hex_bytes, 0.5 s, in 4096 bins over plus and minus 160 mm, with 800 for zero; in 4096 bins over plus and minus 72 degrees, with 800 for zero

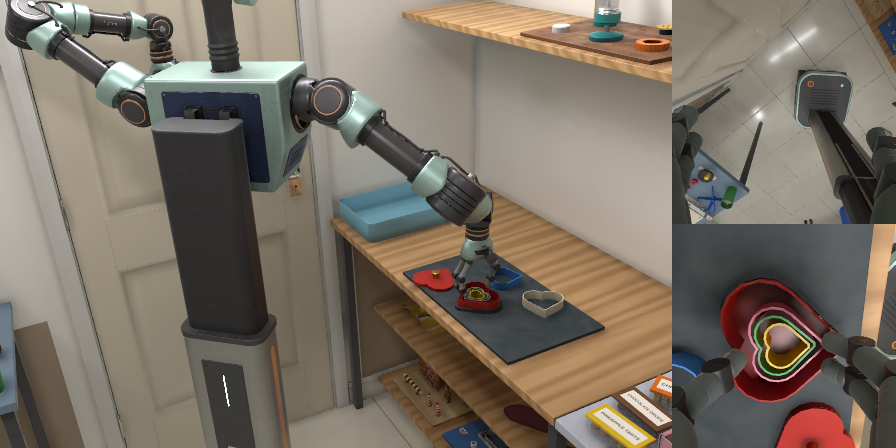R 296 970 1598, -1 100 -1, -92 -1 -40, 59, tips 0 -39 145, 12 37 147, -12 37 147. L -491 528 1876, 0 100 0, 95 0 -32, 126, tips 0 75 145, 12 -74 147, -12 -74 147. Base. Camera 1852, -3 43 90, 100 8 0

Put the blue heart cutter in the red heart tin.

7986ED6C38067FA6014DC80077B7FF8008877FF80088D800800800800800800800000800800800800800800800800800800800800
